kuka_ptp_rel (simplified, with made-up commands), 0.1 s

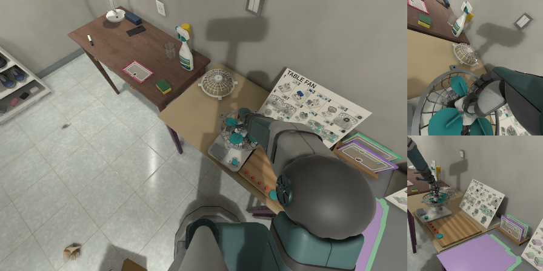R joints -84 42 100 0 0, 114 614 196, 0 0 -100, 11 99 0, 34, tips 20 24 124, 21 73 125, 4 73 125. Torso joints 715. Base. Head 90 65. Camera -60 235 884, 0 42 -91, 100 0 0

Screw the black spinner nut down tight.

PTP_REL {A1 0.13, A2 0.07, A3 -1.02, A4 3.21, A5 0.13}
GRIP(36.3)
SET_thumb({thumb_x -2.2, thumb_y -2.4, thumb_z 0.1})
